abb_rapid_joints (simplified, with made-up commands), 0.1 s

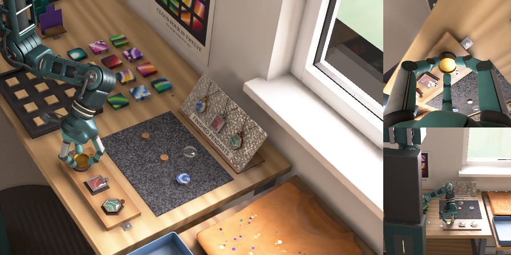R joints 59 -7 110 -41 -107 -91, 145 -244 42, 0 1 -100, 93 36 0, 37, tips 0 -25 152, 24 14 152, -24 14 152. Torso joints 759. Base. Camera -185 -1383 1300, 36 62 -69, 90 -44 7
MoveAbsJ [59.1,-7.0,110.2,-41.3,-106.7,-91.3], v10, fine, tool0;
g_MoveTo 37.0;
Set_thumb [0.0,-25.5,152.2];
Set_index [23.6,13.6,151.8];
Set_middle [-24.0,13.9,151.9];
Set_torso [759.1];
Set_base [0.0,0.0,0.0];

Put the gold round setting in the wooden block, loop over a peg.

MoveAbsJ [59.2,-7.2,109.0,-41.0,-105.6,-90.3], v50, fine, tool0;
g_MoveTo 22.2;
Set_thumb [0.0,-18.0,149.7];
Set_index [15.3,9.0,148.5];
Set_middle [-14.9,8.4,148.5];
